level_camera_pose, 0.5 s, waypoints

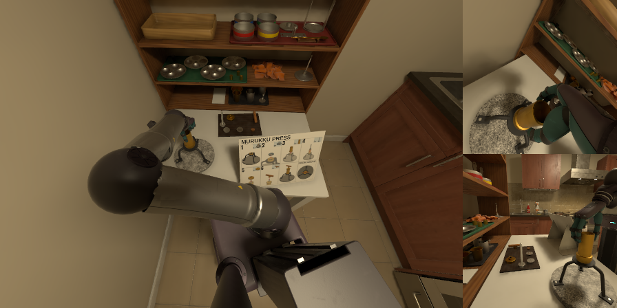R -225 615 491, 1 100 -3, -12 3 99, 58, tips 15 10 125, 23 84 126, 6 84 126, -10 40 66, -22 39 59. Base. Camera 835, 0 85 52, 100 0 0
R444654373501600497488503599058t500500500i500500500m500500500r500500500l500500500 B500500500

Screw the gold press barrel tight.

R443653373501600500425501566059i500501500
